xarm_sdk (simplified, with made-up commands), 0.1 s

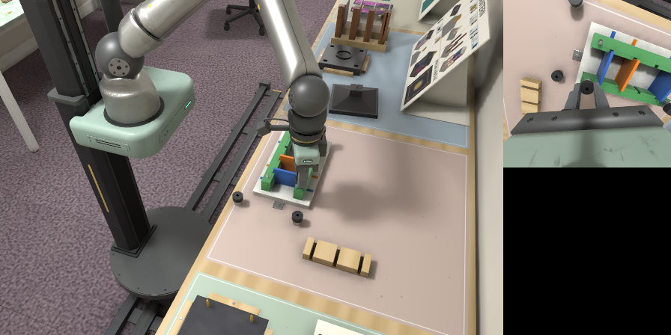R 544 -114 76, 0 0 -100, -35 94 0, 24. Camera 661 -758 754, -25 66 -71, 94 33 -2
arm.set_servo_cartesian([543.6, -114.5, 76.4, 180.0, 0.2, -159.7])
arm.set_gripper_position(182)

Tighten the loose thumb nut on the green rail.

arm.set_servo_cartesian([543.6, -114.5, 76.4, 180.0, 0.2, -166.2])
arm.set_gripper_position(3)
